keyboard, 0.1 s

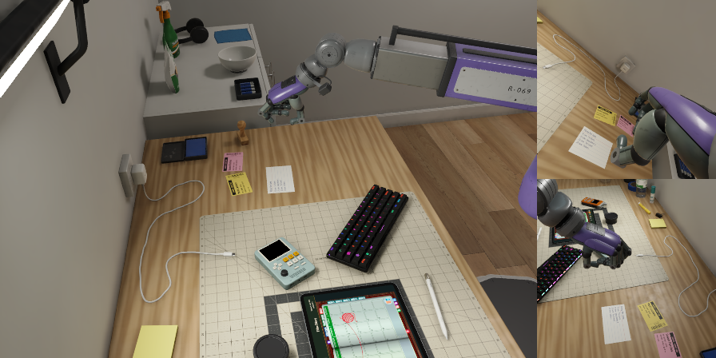R 1 616 1046, -5 100 8, -100 -5 3, 21, tips 16 19 106, 17 74 105, 6 36 87, -9 31 78, -19 32 71. Camera 821, -3 60 80, 100 5 0

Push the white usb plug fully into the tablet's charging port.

> a8 f7 s15 q4 x11 thumb 0 3 0 index 0 -1 0
